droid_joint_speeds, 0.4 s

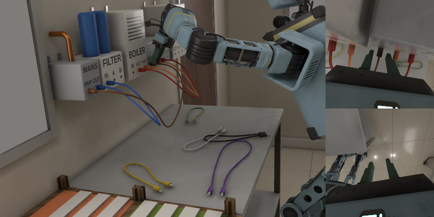R joints 129 76 -88 129 -79 98 -152, 370 -340 230, 0 1 -100, 44 -90 -1, 35. L joints 139 59 -90 94 81 -93 52, 582 403 355, 43 16 -89, 33 -94 0, 35. Torso joints 409. Base. Camera -552 1588 613, 66 -70 -28, -74 -67 -7

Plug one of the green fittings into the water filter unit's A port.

[0.00, 0.00, 0.00, -0.01, 0.00, 0.00, 0.00, 0.69, 0.07, -0.37, -0.01, 0.23, -0.03, -0.36, 1.21, 0.68, -0.001, -0.001, 0.000, 0.000]
